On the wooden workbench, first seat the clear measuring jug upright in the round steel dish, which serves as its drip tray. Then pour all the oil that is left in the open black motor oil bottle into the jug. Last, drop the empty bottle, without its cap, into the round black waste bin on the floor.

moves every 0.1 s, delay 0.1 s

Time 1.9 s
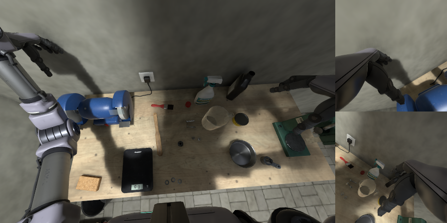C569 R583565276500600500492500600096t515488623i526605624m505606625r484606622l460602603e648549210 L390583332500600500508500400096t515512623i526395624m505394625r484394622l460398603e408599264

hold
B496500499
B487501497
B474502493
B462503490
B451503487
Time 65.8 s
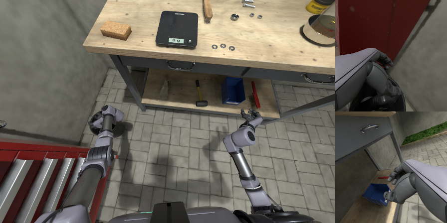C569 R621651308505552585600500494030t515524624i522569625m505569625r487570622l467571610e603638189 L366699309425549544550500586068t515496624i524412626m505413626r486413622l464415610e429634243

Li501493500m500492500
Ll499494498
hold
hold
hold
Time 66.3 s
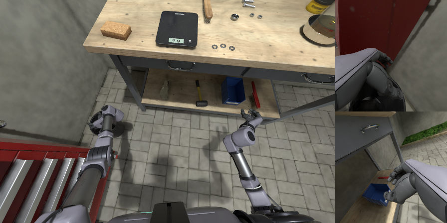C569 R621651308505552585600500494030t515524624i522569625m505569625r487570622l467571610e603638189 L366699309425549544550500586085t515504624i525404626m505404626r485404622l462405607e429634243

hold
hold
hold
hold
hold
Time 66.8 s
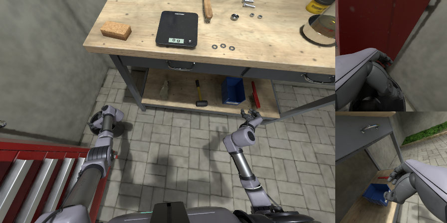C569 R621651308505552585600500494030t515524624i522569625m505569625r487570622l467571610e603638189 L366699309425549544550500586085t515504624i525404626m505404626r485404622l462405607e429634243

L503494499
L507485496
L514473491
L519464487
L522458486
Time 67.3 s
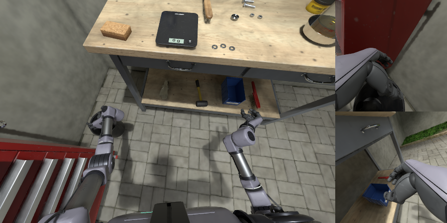C569 R621651308505552585600500494030t515524624i522569625m505569625r487570622l467571610e603638189 L370691307425550544550500586085t515504624i525404626m505404626r485404622l462405607e430639235

L521458487
L517467490
L511479494
L505489497
hold
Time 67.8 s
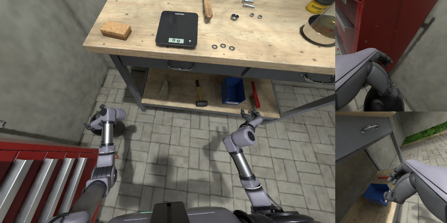C569 R621651308505552585600500494030t515524624i522569625m505569625r487570622l467571610e603638189 L379675302425550544551500586085t515504624i525404626m505404626r485404622l462405607e432644222

hold
hold
hold
hold
hold
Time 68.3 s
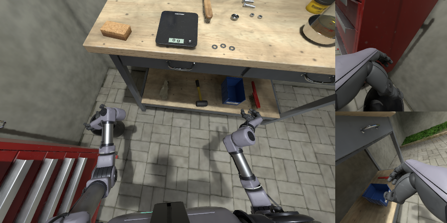C569 R621651308505552585600500494030t515524624i522569625m505569625r487570622l467571610e603638189 L379674302425549544551500586085t515504624i525404626m505404626r485404622l462405607e433645222

hold
hold
hold
hold
hold
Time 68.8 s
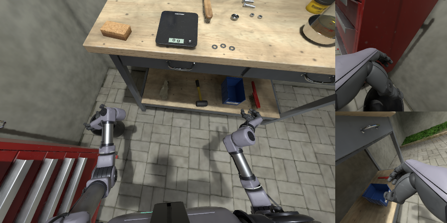C569 R621651308505552585600500494030t515524624i522569625m505569625r487570622l467571610e603638189 L379674302425549544551500586085t515504624i525404626m505404626r485404622l462405607e433645222

hold
hold
hold
hold
hold
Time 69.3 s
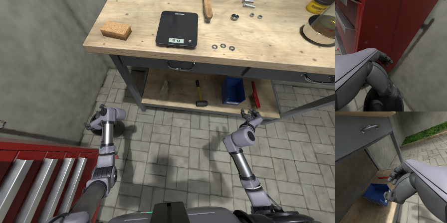C569 R621651308505552585600500494030t515524624i522569625m505569625r487570622l467571610e603638189 L379674302425549544551500586085t515504624i525404626m505404626r485404622l462405607e433645222

done
